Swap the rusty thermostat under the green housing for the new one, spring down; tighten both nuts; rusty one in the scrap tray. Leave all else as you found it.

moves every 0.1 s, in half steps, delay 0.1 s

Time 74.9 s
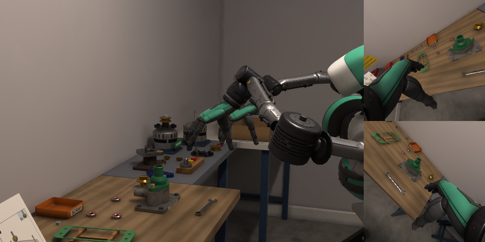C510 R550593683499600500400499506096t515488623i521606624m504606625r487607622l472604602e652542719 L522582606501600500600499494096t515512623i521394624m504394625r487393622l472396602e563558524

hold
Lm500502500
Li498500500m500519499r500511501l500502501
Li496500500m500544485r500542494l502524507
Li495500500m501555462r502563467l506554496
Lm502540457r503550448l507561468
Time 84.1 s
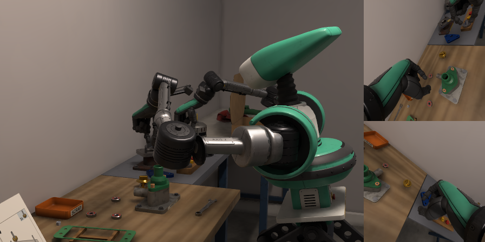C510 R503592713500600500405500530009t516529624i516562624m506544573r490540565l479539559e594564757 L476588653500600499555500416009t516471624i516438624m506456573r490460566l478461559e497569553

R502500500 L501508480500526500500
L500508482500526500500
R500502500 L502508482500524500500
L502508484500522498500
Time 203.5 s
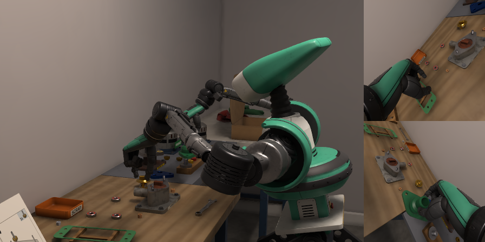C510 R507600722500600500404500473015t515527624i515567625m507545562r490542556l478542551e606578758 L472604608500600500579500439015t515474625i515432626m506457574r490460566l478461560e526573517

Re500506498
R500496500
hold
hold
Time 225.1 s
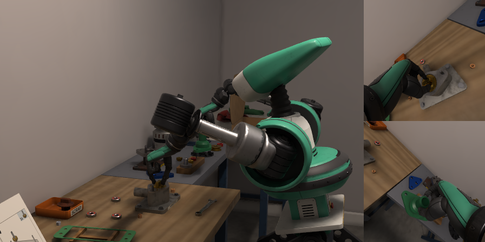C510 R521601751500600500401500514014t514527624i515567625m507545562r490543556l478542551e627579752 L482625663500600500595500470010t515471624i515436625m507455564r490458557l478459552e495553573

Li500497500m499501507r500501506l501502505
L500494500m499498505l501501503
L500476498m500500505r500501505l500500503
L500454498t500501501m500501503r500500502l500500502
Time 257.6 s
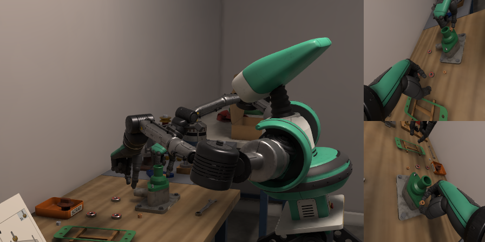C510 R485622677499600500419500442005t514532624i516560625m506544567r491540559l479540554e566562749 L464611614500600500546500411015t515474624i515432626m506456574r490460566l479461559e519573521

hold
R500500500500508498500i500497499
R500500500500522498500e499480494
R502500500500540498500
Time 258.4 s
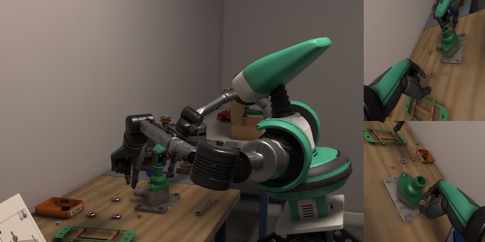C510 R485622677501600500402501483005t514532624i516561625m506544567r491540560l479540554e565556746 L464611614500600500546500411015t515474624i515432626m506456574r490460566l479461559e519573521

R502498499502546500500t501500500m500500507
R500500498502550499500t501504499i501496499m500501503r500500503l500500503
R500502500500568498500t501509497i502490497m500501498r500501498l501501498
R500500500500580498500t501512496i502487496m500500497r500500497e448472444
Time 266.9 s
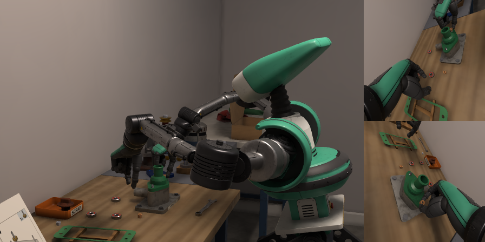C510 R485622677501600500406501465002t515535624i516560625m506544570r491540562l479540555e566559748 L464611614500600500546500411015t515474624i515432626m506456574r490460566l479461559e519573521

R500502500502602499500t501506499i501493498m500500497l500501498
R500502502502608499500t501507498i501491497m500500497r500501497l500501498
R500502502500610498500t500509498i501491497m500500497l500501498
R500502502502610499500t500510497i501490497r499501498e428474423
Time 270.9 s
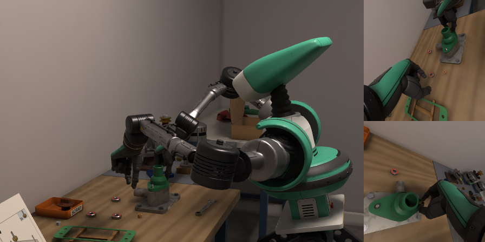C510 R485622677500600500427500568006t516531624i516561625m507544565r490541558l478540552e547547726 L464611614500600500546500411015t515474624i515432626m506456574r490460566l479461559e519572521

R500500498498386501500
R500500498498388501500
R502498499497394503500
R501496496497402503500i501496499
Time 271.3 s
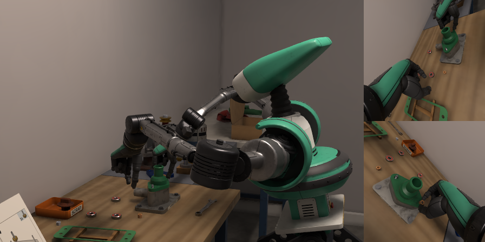C510 R485622677501600501400501495007t515532624i515564626m507544565r490541558l478540552e561554742 L464611614500600500546500411015t515474624i515432626m506456574r490460566l479461559e519572521

R501496494497416503500t500503500i501498499m499500510r500499509l501499507e523528522
R502496490495438503500t500503499i501494498m499500509r500499508
R505496487496472501500t501507498i502489497m499500505r500500504l501500503
R508496483498522500500t501510497i503485496m500500497r500500497l501501498
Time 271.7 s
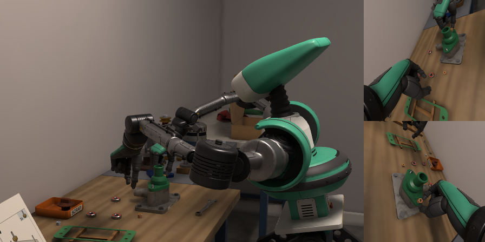C510 R484622679500600501415501448004t515535624i515565625m506543573r490540565l479539559e566560748 L464612615500600500546500411015t515474624i515432626m506456574r490460566l479461559e519573522

R510498484500562498500m500500497r500500497e488482489
R512498486500586498500i502486496m500500497r500500497l500500498e472482479
R508500492498596500500t503507498m500500497r500500497l500500498e457476465
R506500493498602500500m500500497l500500498
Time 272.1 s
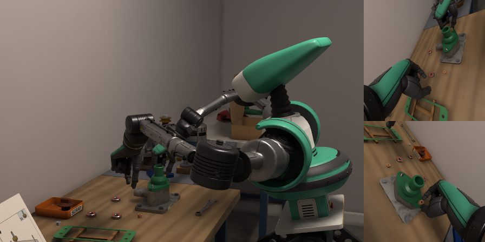C510 R485622678501600501400501493000t511539622i515563625m506543569r490540561l479540556e564557746 L464611614500600500546500411015t515474624i515432626m506456574r490460566l479461559e519572521

R502500492500606498500t505507498i502488496m500500497r500500497l500501498
R499500494502610499500m500500497r500501497l500501498
R499500494502610499500l500501498e428474415
R499498494500610498500m500501498l500501498e435480412
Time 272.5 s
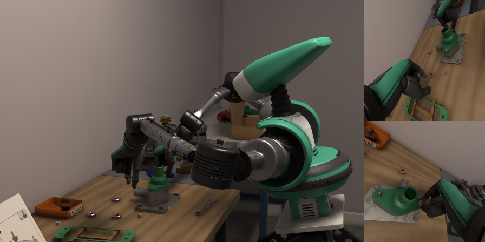C510 R485622678500600500424500565000t509540622i516557624m506543565r491541558l479541553e551552734 L464611614500600500546500411015t515474624i515432626m506456574r490460566l479461559e519572522

R499498496500610498500r499501499
R497500495500592498500t508504499i501495498m500501500r499501500l500501500
R495498495500560498500t507498501i500502501m500500502r500500503l501498502
R493498496500504498500t507492502i499507502m500499506r500499504l501498506e497494489
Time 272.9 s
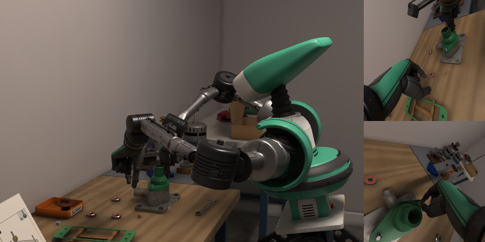C510 R486622677500600500484500599000t508540622i517554623m506544564r490542557l478542552e540551719 L464611614500600500546500411015t515474624i515432626m506456574r490460566l479461559e519572521

R492500498498442500500t507491502i499508502m500499509r500499508l500499504
R496500499498404501500t508492502i499506501m500500508l500499503
R500500500498390501500t506496502i499503501l500500502
R500500498498390500500t505497501r500500502
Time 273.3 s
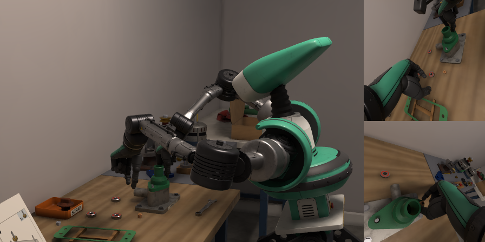C510 R485622677500600500444500583008t515530624i516563625m507543573r490540565l478539557e543549723 L464611613500600500546500411015t515474624i515432626m506456574r490460566l479461559e519572521

R501500496498390500500l500500502e568516576
R503500497498390501500t500499500i500499500
R502500499497388503500e572532567
R500500500497394503500t497501500l501500501
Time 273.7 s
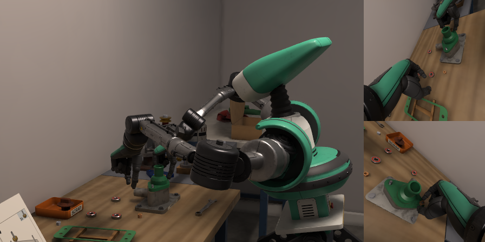C510 R485622677501600501402501517010t518529625i515564626m507544574r490540566l478539559e557552739 L464611614500600500546500411015t515474624i515432626m506456574r490460566l479461559e519572521

R500498500498404501500t497502500
R501498496498416501500
R502498492496436501500i501496499
R503496486496458501500i501495499
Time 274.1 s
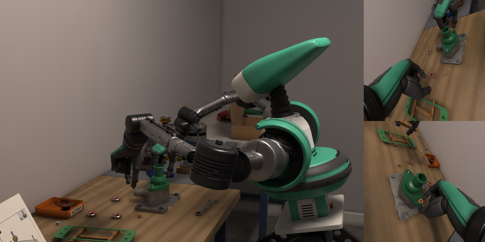C510 R484622679500600502411501454010t515530625i515566626m507544574r490540566l479539560e566559748 L464611614500600500546500411015t515474624i515432626m506456574r490460566l479461559e519573522

R506496485496478499500i501495498
R508496483496490499500
R511496482
Ri501496499
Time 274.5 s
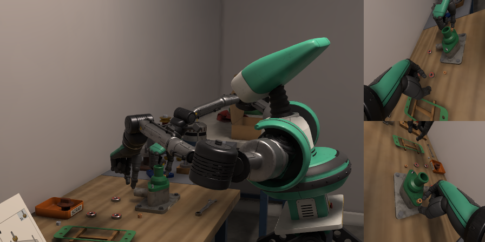C510 R483622679499600501418500442009t515530625i515564625m507544574r490540566l479539560e566562749 L464611614501600500546500411015t515474624i515432626m506456574r490460566l479461559e519573522

Ri501495499
R512498484499498498500
R500500500t500497500i499504501
R493502513500502500500t500496500i499507501e500494498
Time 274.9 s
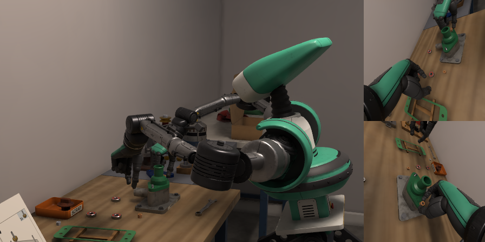C510 R485622676500600500419500441007t515530625i516560625m507544574r490540566l479539560e566562749 L464611613500600500546500411015t515474624i515432626m506456574r490460566l479461559e519573521

R491502518
R500494502
R510490486
hold
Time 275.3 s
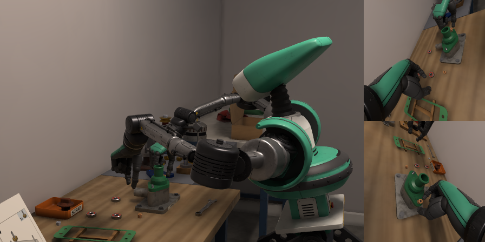C510 R484622678500600500419500442014t515526625i515567625m507544574r490540566l479539560e567562749 L464611614500600500546500411015t515474624i515432626m506456574r490460566l479461559e519572521

R503498495500498498500
R500504500
R500508500t500504500i500496500
Rt500507499i500496499r500500499
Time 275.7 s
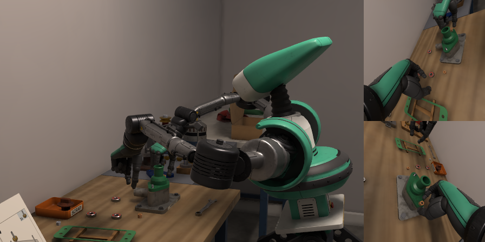C510 R485621677500600500419501441014t515526625i515567626m507544574r490540566l479539560e566561748 L464611614500600500546500411015t515474624i515432626m506456574r490460566l479461559e519572521

Rt501511498i501491498m500500498r500500497l500500498
Rt500501500i500499500m499500500r500500499l500499500
Rm500500501r500500501l500500501
Rt500496500l500500501
Rt500498500
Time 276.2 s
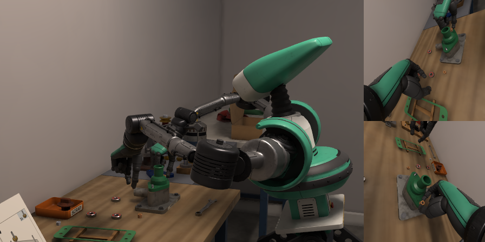C510 R485622677500600501419501441005t515533624i515562625m506544573r490540565l479539559e566561748 L464611614500600500546500411015t515474624i515432626m506456574r490460566l479461559e519572521

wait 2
Rt500504500i500497500
R500500500500506500500t500505500i500495500
R502502500500534500500t500505500
R502502500500566500500t500504499i500496499m500500499r500500499
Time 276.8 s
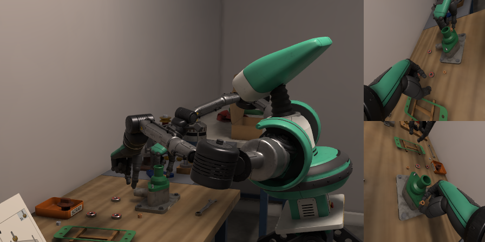C510 R485622677501600500416501445004t515533624i516560626m507544574r490540566l479539560e566561748 L464611614500600500546500411015t515474624i515432626m506456574r490460566l479461559e519572521

R502502500500584498500t501508497i501492497m500500497r500500497l500500498e479488485
R501502502502596499500t501512496i502488496l501500497
R500502502502604499500i502488496m500500497r500500497
R499502504502608499500t502510497m500500497r500500497l501501497
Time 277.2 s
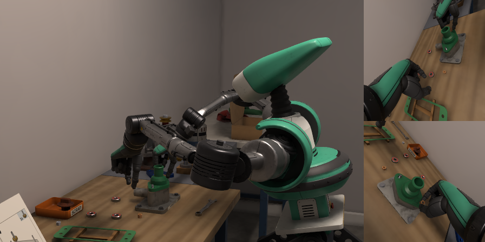C510 R485622677500600500400500505001t515536624i516559625m507544572r490540563l479539557e562558745 L464611614500600500546500411015t515474624i515432626m506456574r490460566l479461559e519572521

R501502504503610497500m500500497r500500497e427468427
R501502504503612497500t501511496m500500497r500500497l500500498
R501504504503612497500i501491496m500500497r500500497l500500498e434478416
R501502504502610499500
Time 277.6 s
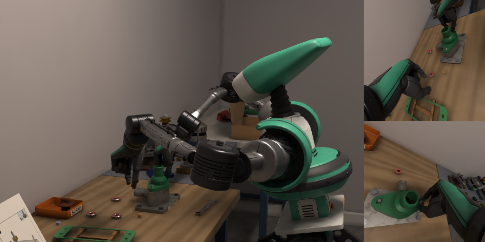C510 R485622677500600499434500575002t516534624i516557625m507544568r490540560l479540554e548552731 L464611613500600500546500411015t515474624i515432626m506456574r490460566l479461559e519573521

R501502502502598499500t501508498i501496499
R501502502500570498500t501502500i500500501m500500501r500500501l500500501e470502454
R501502502500524498500t501500500i500501501e496480474
R500502502500460500500t501499500i499502500
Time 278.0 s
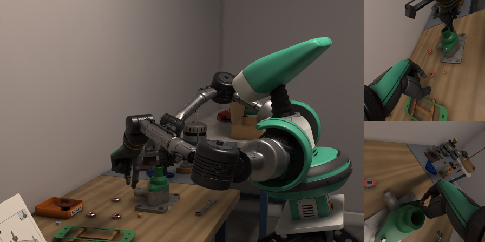C510 R485622677499600500488500599004t514532624i516557625m507544567r490540559l479540554e539551717 L464611614500600500546500411015t515474624i515432626m506456574r490460566l479461559e519572522

R500502500498412500500t501499500i499502500m500500501
R502502500498392500500i500502500
R502502500498388501500
R502502499498388501500
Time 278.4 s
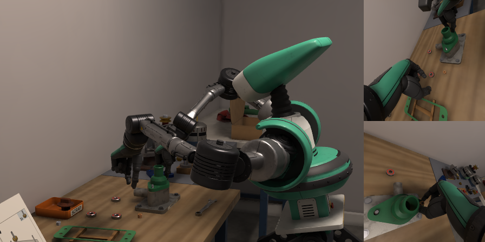C510 R485622677500600500433500575006t517531624i516559625m507544568r490540560l478540554e545548725 L464611614500600500546500411015t515474624i515432626m506456574r490460566l479461559e519572521

R502500499498388501500
R502500499498388501500e571534571
R500500498497390503500i500499499
R501498496497398503500
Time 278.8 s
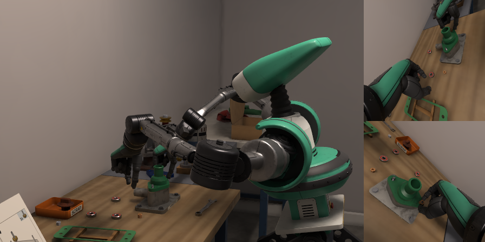C510 R485622677501600501400501505007t516531624i515563626m507544568r490540560l478540554e559553741 L464611614500600500546500411015t515474624i515432626m506456574r490460566l479461559e519572521

R501496494497408503500t499502500i500498499m499499506r500500506l500499505
R502496492497428503500e517522516
R503496488495452503500t500506498i501491498m500500503r500501504l501500503
R506496485496498501500t501510497i502487497m500500498r500501498l501501498
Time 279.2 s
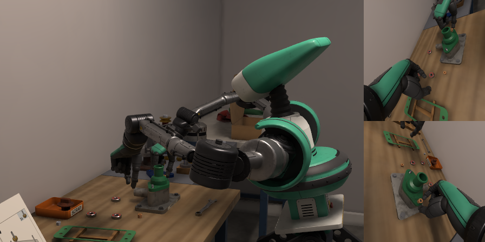C510 R484622679500600501414501449007t515533624i515565626m506543573r490540565l478539559e566560748 L464611615500600500546500411015t515474624i515432626m506456574r490460566l479461559e519572522

R510498484499546498500t501511497i502485496m500500497
R512498484500576498500m500500497r499500497e481484485
R509500488500592498500m500500497r499500497l500500498
R506500493499602498500t504507498m500500497l500500498
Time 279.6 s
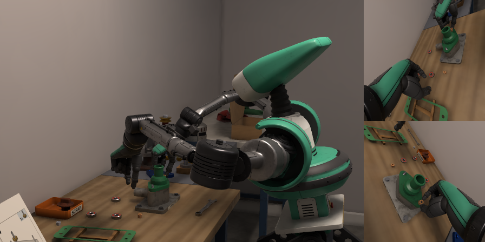C510 R485622678500600501401500483001t511538623i515564626m506543570r490541562l479540556e565558747 L464611614500600500546500411015t515474624i515432626m506456574r490460566l479461559e519572521

R503500495499606498500i502487496m500500497r500500497l500501498
R502500492500610500500t505508498i502489497m500500497r500501497l500501498
R499500494502610499500t506506498i502490497m500500497l500501498e423476418
R499500494502610499500t506506498m500500497r500501498l500501498e429476411
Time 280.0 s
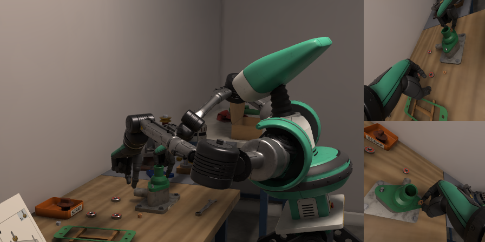C510 R486622678500600499418500557000t510541622i516558624m507543566r490541559l478541553e553553736 L464611614500600500546500411015t515474624i515432626m506456574r490460566l479461559e519572521

R497500495502612499500
R497498495502604499500m500501499r500501499l500500499e446500425
R495498495500578498500t508500501i500497499m500500502r500500501l501499501
R495498495500538500500t508493503i499504501m500500507r500497503l501497503e488486466
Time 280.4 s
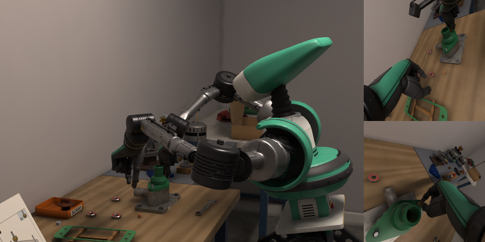C510 R486622678500600500479500598000t507542621i517555624m507544564r490542557l478541552e540551720 L464611614500600500546500411015t515474624i515432626m506456574r490460566l479461559e519572521

R493498496500474502500t507489503i498508501m500500506r500500505l500499504e515472497
R493498496498420501500t509489503i499508502r500499505l500499503e536482540
R497500497498394501500t509492502i499505501m500500502e549500569
R498500500498388501500t508494501m500500502r500500502l501500502
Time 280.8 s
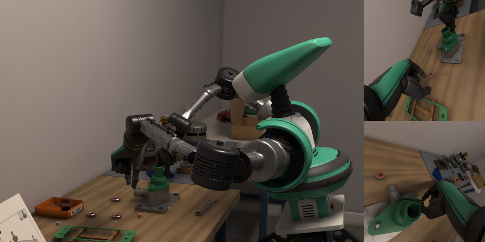C510 R485622677501600500453500588006t513532624i516562626m507544570r490540563l478539556e542547720 L464611613500600500546500411015t515474624i515432626m506456574r490460566l479461559e519573521

R502502499498390501500m500500502r500500502
R503500497498390501500m499500502r500500502l500500502
R503500497497390503500t499498501m499500502r500500502l500500502e573530573
R500498498497392503500t497500501i500499500m500500502
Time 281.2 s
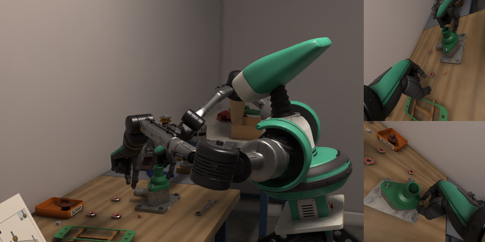C510 R485622677501600500404501527011t519528624i515564626m506544573r490540565l478539558e555551737 L464611614500600500546500411015t515474624i515432626m506456574r490460566l479461559e519573521

R500498500497398503500t496502500
R499498498497406503500t497503499
R499498494497424503500t499507499
R503498488498446501500e506518510
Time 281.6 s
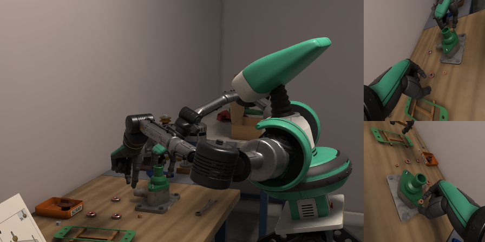C510 R485622678500600501409500458010t515530624i515566626m507544574r490540566l478539559e566558747 L464611614500600500546500411015t515474624i515432626m506456574r490460566l479461559e519572522

R506498485498490500500t500504500e500498500
R510498484499540498500t499500500i501494499e494480490
R512498484499572498500t500504498i502489497m500500498r500500499l501500499e485476484
R509500488499590498500t501509497i503484496m500500497r500500497l501500497e468472472
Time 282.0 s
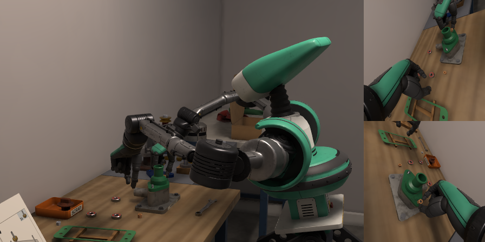C510 R485622678500600501407500464005t515534624i515565626m507544574r490540566l478539559e566559748 L464611614500600500546500411015t515474624i515432626m506456574r490460566l479461559e519572522

R504502493499600498500t501511497i503482495m500500497e451468457
R503502497500608498500t502510497m500500497r500500497l501500497e436464441
R503502497500610498500m500500497r500500497l500500498
R499500496500612498500m500500497r500500497l500500498
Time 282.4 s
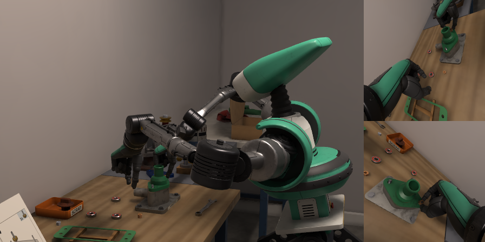C510 R485622677500600500406500535000t512537623i516559625m507544570r490540562l479539556e558552740 L464611614500600500546500411015t515474624i515432626m506456574r490460566l479461559e519572521

R499500498502612499500t505509498i502488496m500500497r500500497l500500498e428484417
R499500498502612499500m500500497r500500497l500501498
R499500498502610499500t506508498i501492497
R499500498502586499500t502503499i500498499m500500501r500500501l500500501
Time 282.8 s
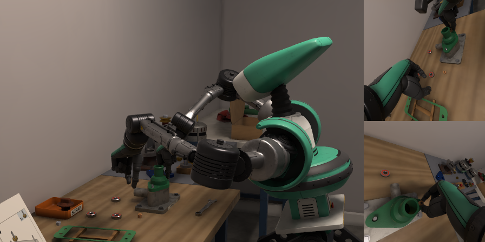C510 R486622677500600499460501591000t509537623i516556625m507544567r490540559l479540553e544549724 L464611614500600500546500411015t515474624i515432626m506456574r490460566l479461559e519572521

R496500499502550500500t501500500i500501500
R496500501500486500500t501498500i500502500
R496500501500428502500t503498500i500503500e532484537
R500500500500398502500t503497500
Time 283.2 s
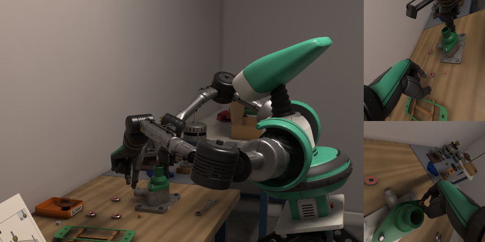C510 R485622677501600499473501596001t507535623i516558625m507544568r490540560l479540554e539551718 L464611614500600500546500411015t515474624i515432626m506456574r490460566l479461559e519572521

R500500498500392502500
R500500498500392502500t502499500
R500498498498390501500e572518577
R502498500498390501500
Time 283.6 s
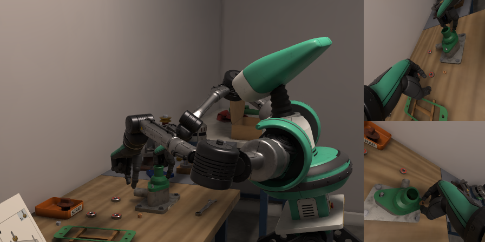C510 R485622677501600500413500549004t511533623i516560625m507544568r490540560l479540554e550550732 L464611614500600500546500411015t515474624i515432626m506456574r490460566l479461559e519572521

R502498500497392503500
R500498498497398503500t499500500e556532549
R501498496498406501500t499501500
R501498494498420501500i501494499
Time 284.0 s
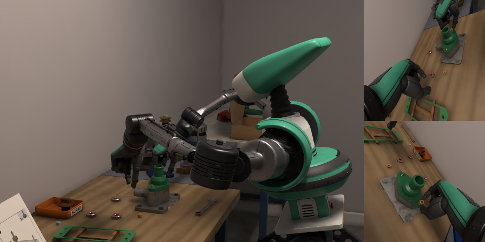C510 R485622678500600501403501475007t510533623i515566626m507544568r490540560l479540554e564556745 L464611614500600500546500411015t515474624i515432626m506456574r490460566l479461559e519573521

R502498490496442501500i501493498
R506496485498464501500i501492498
R508496483498482500500i502492498
hold
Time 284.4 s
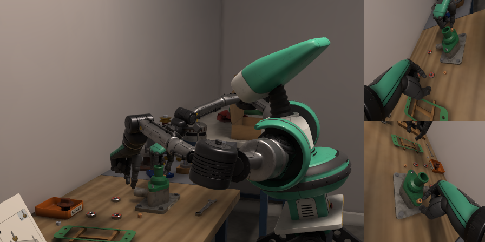C510 R484623679499600501418500443005t510534623i515564626m507544568r490540560l479540554e567562749 L464612614501600500546500411015t515474624i515432626m506456574r490460566l479461559e519573522

Ri502492498
Ri502492498
R510496486t501495501i501497498m500500502r500500502l500500501
R505498495500500500500t503494501i501498498m500499503l500500502
R505496497t504494501i501499498m500499504r500500502l500500503
R509490488499500498500t503496501i501500499r500500502
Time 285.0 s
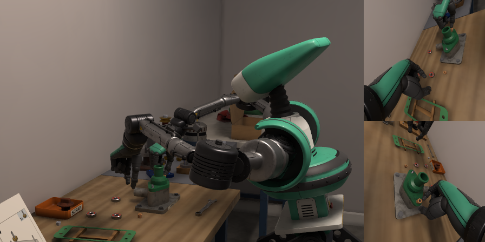C510 R483623679499600501418499442008t511530624i515563625m507543570r490540562l478540555e567562749 L464611614500600500546500411015t515474624i515432626m506456574r490460566l479461559e519573521

R513488481497498495500i501500500m499500502r500500502l500500502
R507492489t501499500i499504501m499501502r500500502l500500502
R500500498i499504501r500500502
R500506502i499503501
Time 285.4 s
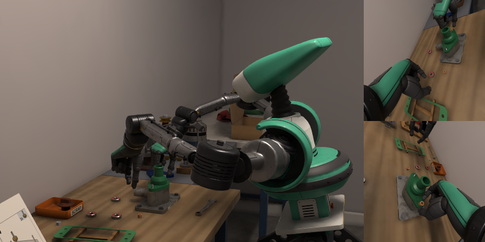C510 R485621676500600500419500442012t514527624i516564624m506543573r490540564l478540558e566562749 L464611614500600500546500411015t515474624i515432626m506456574r490460566l479461559e519573521

R500508500t501504500i500498501m500500501r500500501l501499501
hold
Rt501501500i500499500
Rt500506499i500494498m500500499r500501499l500500499
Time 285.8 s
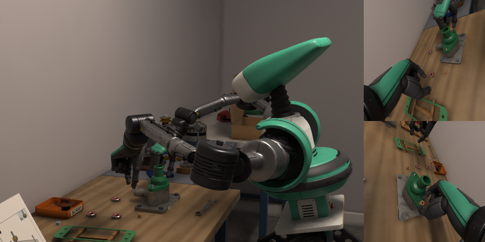C510 R485622677500600500419500442010t515529624i516565626m506543574r491540566l479539560e566562749 L464611614500600500546500411015t515474624i515432626m506456574r490460566l479461559e519573521

R502500500t500501500i500498499m500501500r499500500l500501500
Rt500504499i500494499m500500499l500500499
Rt501507498i501491498m500500497r500500497l500500497
Rt501510497i502489497l501500497
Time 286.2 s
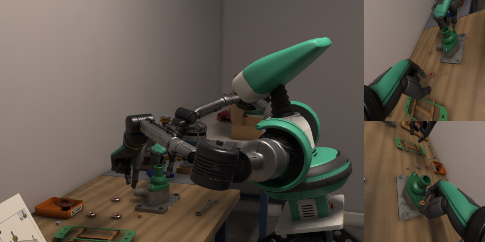C510 R485622677500600500419500442004t515533623i516560624m506544573r490540565l479539559e566562749 L464611614500600500546500411015t515474624i515432626m506456574r490460566l479461559e519573521

Rt500496501i500504501m500500502r500500501l500500501
Rt500499500i500501500m500500503r500500503
Rt500504499i500496499m501500500r500501501l500500501
R500500500500514500500t501511497i501489497m500500497r500500497l501500497
